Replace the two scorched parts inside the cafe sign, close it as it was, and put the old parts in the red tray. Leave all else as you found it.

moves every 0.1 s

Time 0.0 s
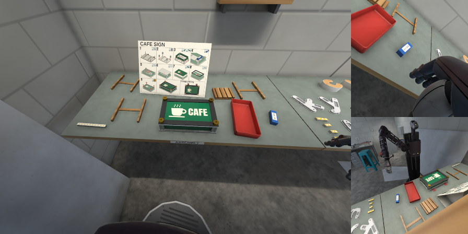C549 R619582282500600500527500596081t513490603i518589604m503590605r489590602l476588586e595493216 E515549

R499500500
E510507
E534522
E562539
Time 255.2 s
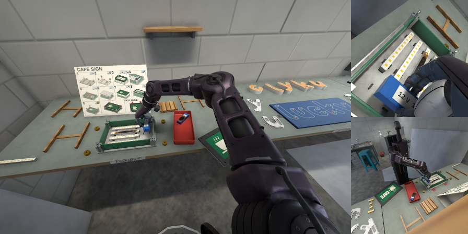C542 R465609357517599503402517486023t513523604i520558605m505558604r492535548l482536543e535543326 E472542

R486504495
hold
hold
hold
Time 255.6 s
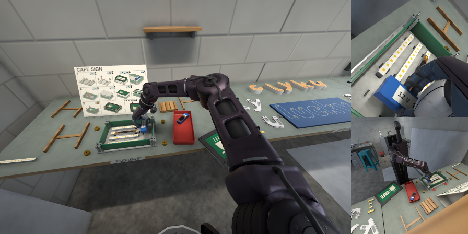C542 R463610356516599504402516486023t513523604i520558605m505558604r492535548l482536543e531545326 E472542

R500504499
R500510499
R500519499
R500524499
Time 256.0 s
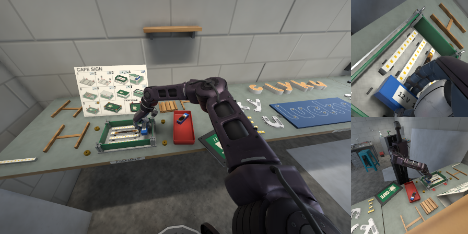C542 R463616357516599503402516486023t513523604i520558605m505558604r492535548l482536543e531547326 E472542

R500522499
R500514499
R500506499
hold
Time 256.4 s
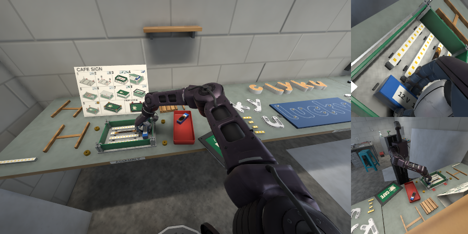C542 R463622357516599504402516486023t513523604i520558605m505558604r492535548l482536543e530552326 E472542

hold
R500500498t501524491r500501499
R500501498
R500502499
R500503499
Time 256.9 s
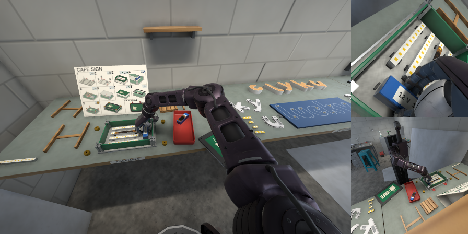C542 R463622357516599504402516486023t512523604i520558605m505559605r492536547l482536543e530552326 E472542

R499503499
R499503499
R499502499
hold
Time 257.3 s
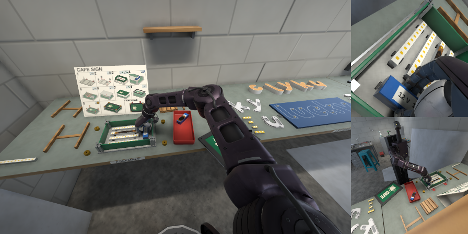C542 R463624357516599504402516486023t512523604i520558605m505558604r492536547l482536543e530553327 E472542

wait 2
Rt501519494i499490497m500491497
Rt500507498i500496499m500497499
Rt500499500i500501500m500501500
Rt500497500i500504500m500503500
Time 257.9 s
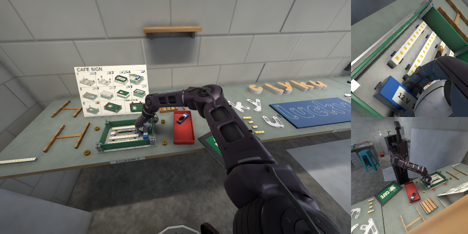C542 R463624357516599504402516486025t512521604i520558605m505559604r492536547l482536543e530553326 E472542

Ri500504500m500504500
Rt500499500
Rt500499500i500499500m500499500
R500498499i500499500m500498500
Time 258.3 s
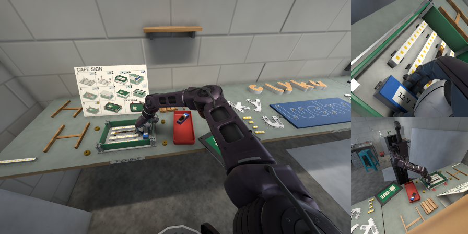C542 R463624357516599504402516486030t512519604i520561605m505561604r492536547l482536543e530554326 E472542

R500495499499500501500e501496501
R500489501498500509500t500498500m500500501r500499502l500499502e510500502
R499484504497500515500i500501500m500501500r500499503
R500488503497500512500m500501500l500499502
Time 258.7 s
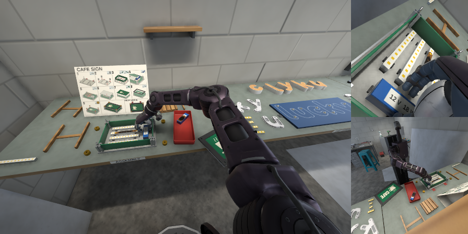C542 R463619358502600500401502486032t512517604i520561605m505561605r492535549l481535544e534554327 E472542

R500495501t501499500m500501500r500499505l501499504
R499499499500500501500l500499503
Rl500500503
Rr500500502l500500501
Rt500504500i500496500m500496500r500499502l501499502
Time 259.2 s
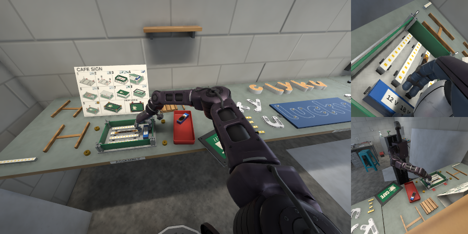C542 R462619358500600500401500486033t513516604i520562605m505561605r492534553l482534548e536555327 E472542

hold
Rt500504500m500496500
Rt500503500i500496500m500496500
Rt500503500m500496500
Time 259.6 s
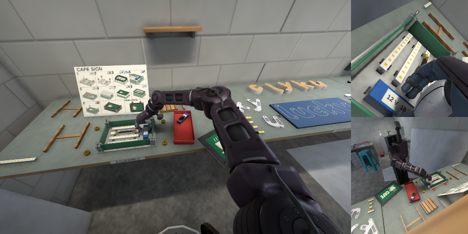C542 R462619358500600500401500486025t513520604i520558605m505557605r492533555l482533550e536555327 E472542

Rt500503500i500496500m500496500
Rt500503500i500496500m500496500
Rt500503500i500496500m500496500
Rt500503500i500496500m500496500
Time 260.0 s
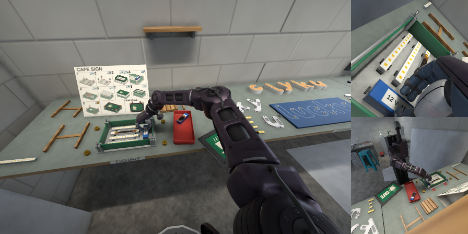C542 R462619358500600500401500486017t513523604i520553605m505552605r492533555l482533550e536555327 E472542

Rt500498500i500496500m500496500
Ri500496500m500496500
Ri500496500m500496500
Ri500496500m500496500
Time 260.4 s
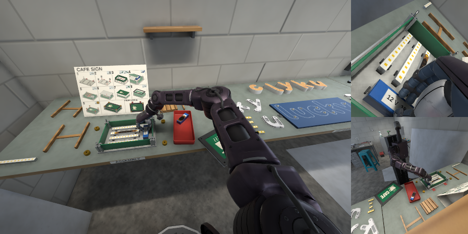C542 R462619358500600500401500486013t513522604i520548605m505547605r492533555l482533550e536555327 E472542

Ri500496500m500495500
Ri500496500m500496500
Rt500504500i500499500m500499500
Rt501514497i499495498m500496497r500501499l500500499
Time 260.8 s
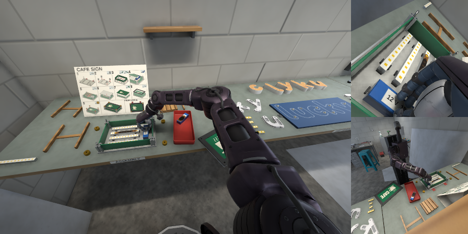C542 R462619358500600500401500486009t513522604i520544605m505543605r492533555l482533550e536555327 E472542

Rt500506500i500498500m500499500r500500501l500500501
Rt500504501
Rt499500502l500500501
Rt500503501
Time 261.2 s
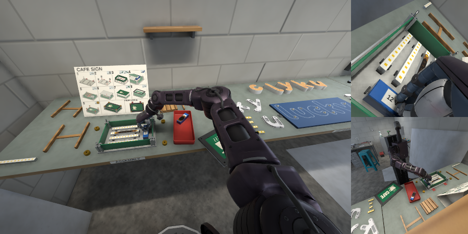C542 R462619358500600500401500486000t513530605i520542605m505542605r492533556l482533550e536555327 E472542

R499501499t500506500
R499504499t500506500
R499506499t501511496i499495498m500495498r500500499l500500499
R500507499t502521490i497490495m499490494r500500497l500500498
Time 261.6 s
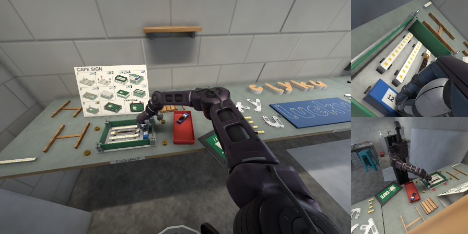C542 R462620358500600500401500486000t513534605i520542605m505541605r492533556l482533550e535556327 E472542

R500509499t503525488i496488495m499489494l501500498
R499511499t503528485i496487494m498489493l501500498
R498513499i496488494r500500498l501500498
R497515499t503520489i496491495m500495496r500500498l500500498
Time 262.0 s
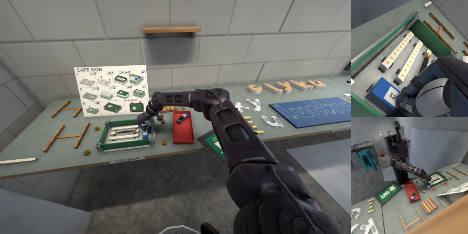C542 R462620359500600500401500486000t513538603i519539605m505536603r492533553l483533548e534557327 E472542

Rt503523487i497489494m499493495r500500498l500500498
Rt503525486i497487493r500500498l500500498
R499508500m499493495r499500498
R499502499i497488494r499500498l500501498
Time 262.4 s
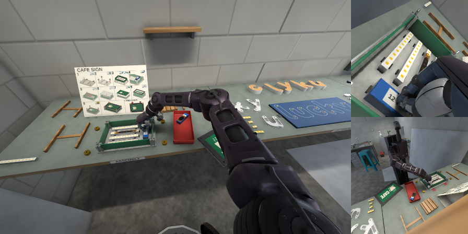C542 R462620359499600500401499486000t513538603i519539604m505537603r492533550l483533545e535557327 E472542

R500496499r500501498
R500492499
R500492499t503523487r500501499l500501499
R500495498r500501499
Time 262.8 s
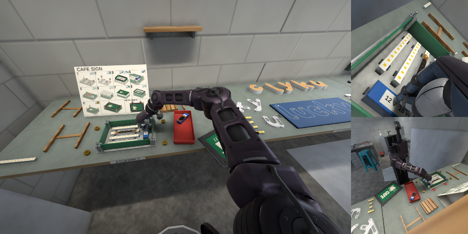C542 R462618358500600500401500486000t514540603i520540605m505537603r492534548l482534544e536555327 E472542

Rl500501499
Rl500501499
Rr499501499
R499497499
R499494499t501515491i497492496m499495497r500501498l500501499
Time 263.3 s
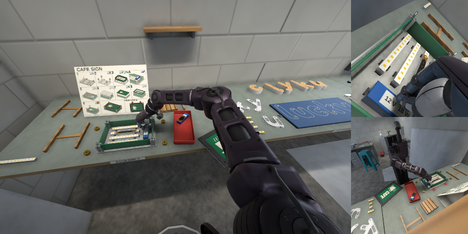C542 R462618358500600500401500486000t514540603i520540605m505537603r491535547l482535543e536555327 E472542

R499489499500501500500t499506496i499496499m499499500r500501498l500501498
R498484499500503500500t498501498i500499500m499502501l500500499
R494478499500509501500t498497499i501502500m499506502r500499501l500499501e502481500
R490475498500516501500t498489501i501509501m500513503r500499503l501498503e501472499
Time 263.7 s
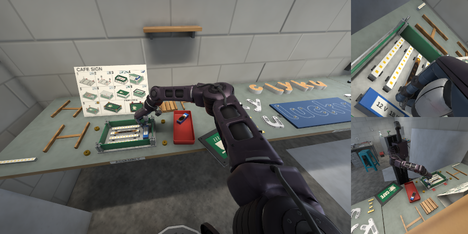C542 R461612358500600500400499491000t513538602i521541605m504538603r492536546l481536542e537550326 E472542

R487478498500520501500t498484502i501515502m500517503r500498507l501497508
R487485498500520501500i501512500m500515502
R487491499501520501500i501512500
R488494500501520501500t500497500i499506499r500500502e489480496
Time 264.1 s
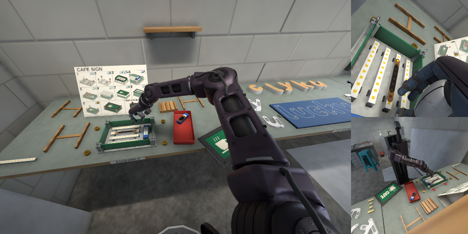C542 R456605358498600500402498520018t511523604i522553607m504555606r492534552l482533549e535539325 E472542

R488496499500519501500t501500500i499504499m501501500r500500502l500500501e488484496
R489498498500517501500i499500499m501500500e486486496
R489499498500516501500r500500502e485486495
R490499498500515501500e485488495
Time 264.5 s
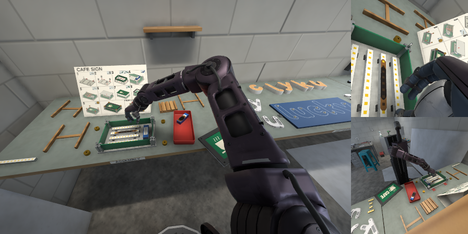C542 R452604358497600501409497542021t512523604i521556606m505556606r492534554l482533550e529532323 E472542

R491499499501514501500t501501501i499499500m500499500e486490495
R491499499501514500500e486493496
R490500498500515500500e487498497
R489501498500516501500e488503499
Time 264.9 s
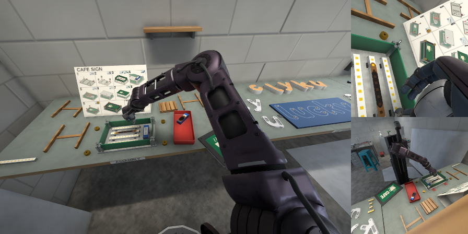C542 R448604358497600503420496560019t512523605i520555606m505555606r492534555l482533550e523530322 E472542

R489502499501518501500e489508500
R489502499501518501500e488509500
R488503499501519501500e487515501
R486505498501521501500e484520501
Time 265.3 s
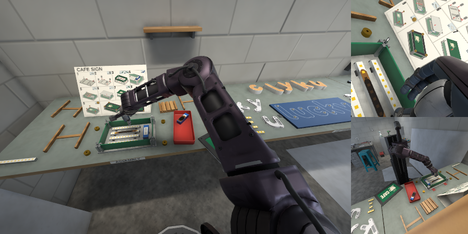C542 R443605358496600505440494580019t513524605i520555606m505555606r492534555l482533550e518534322 E472542

R482510499502527501500e474528498
R479514498502532500500e463531492
R482513497502528500500
R488509498501519500500
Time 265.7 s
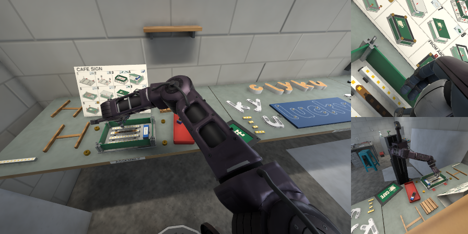C542 R436609358498600507473493596019t513524605i520555606m505555606r492534555l482533550e505545319 E472542

R495504499501509500500
R498501499
hold
R500500498
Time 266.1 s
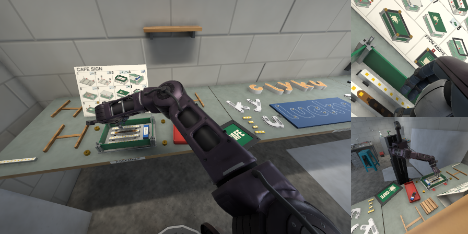C542 R434611358499600508486492599019t513524605i520555606m505555606r492534555l482533550e501546318 E472542

hold
hold
R500508500
R500517500
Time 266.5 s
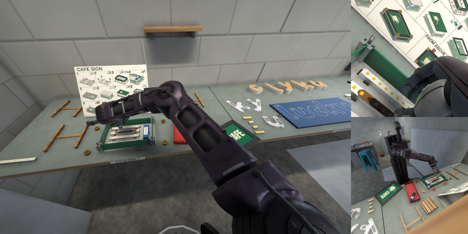C542 R434612358499600508485491599019t513524605i520555606m505555606r492534555l482533550e501547318 E472542

R500525499e498520500
R500528498
R500522498
R500514499
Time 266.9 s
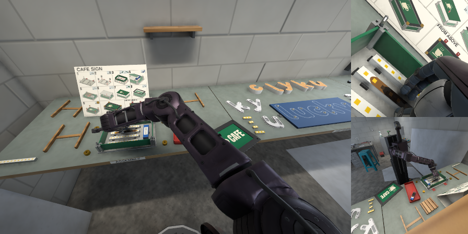C542 R434623358499600508485492599019t513524605i520555606m505555606r492534555l482533550e500555317 E472542

R500506499
hold
hold
Rt500501500i500499500m500499500
Rt501508498i500496499m500496499
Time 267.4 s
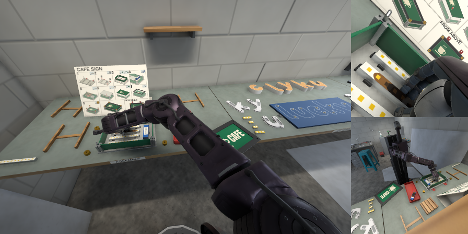C542 R434625358499600508485492599018t513524605i520555606m505555606r492534555l482533550e500556317 E472542

Rt501517495i499491498m500492497r500500498l501501498
R500499500t502525490i498487496m500488495l501500498
Rt502522490i498487495m499488494r500500497
Rt503523490m499488495l500500498
Rr500500498
R500499499r500500498l500500498
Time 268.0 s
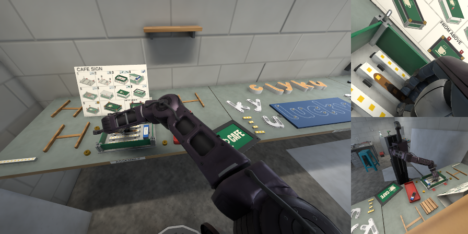C542 R434625358499600508485492599009t513530604i520551605m505551605r492534552l482533547e500556317 E472542

Rr500500498l501500498
hold
Rr500500498l500501498
hold
R500499500497501500500
R500498500493501499500r500501498l500501499
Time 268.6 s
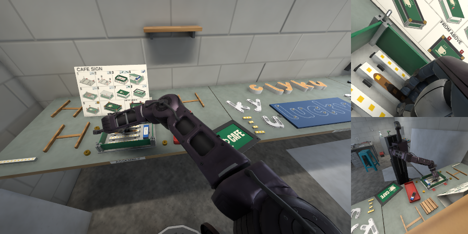C542 R434625358499600507486493599009t513530604i520551605m505551605r492534549l482534544e500557317 E472542

R500498501492500499500
R499497501493499499500
R500496500496500499500
R500496499498500500500t503524489m500490495r499501499
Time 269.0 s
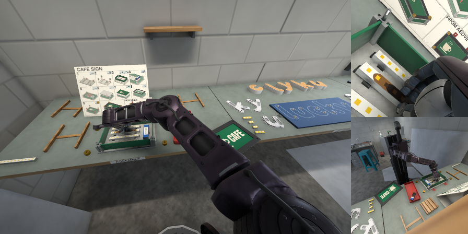C542 R434624359501600497485503599009t513529604i520551605m505551605r492535548l482535543e499557317 E472542

R499493499
R499491499500500500500
R500493499
hold
